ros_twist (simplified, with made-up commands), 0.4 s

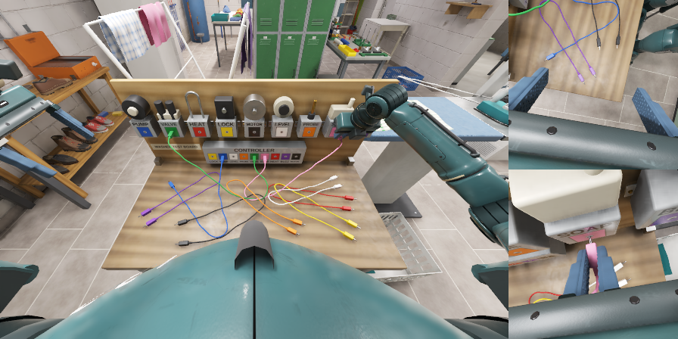R 589 -300 209, 53 0 -85, 0 -100 0, 12. L 379 404 326, 0 -44 -90, -100 0 0, 110. Base. Head 0 49. Camera 106 0 576, 66 0 -75, 0 -100 0

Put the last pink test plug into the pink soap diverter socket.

right_twist: {linear: {x: 0.025, y: -0.001, z: 0.001}, angular: {x: 0.00, y: 0.00, z: 0.00}}
right_gripper: {position: 0.000}
left_twist: {linear: {x: 0.000, y: 0.000, z: 0.000}, angular: {x: 0.00, y: 0.00, z: 0.00}}
left_gripper: {position: 0.110}
cmd_vel: {linear: {x: 0.000, y: 0.000}, angular: {z: 0.000}}
head: {pan: 0.00, tilt: 0.00}
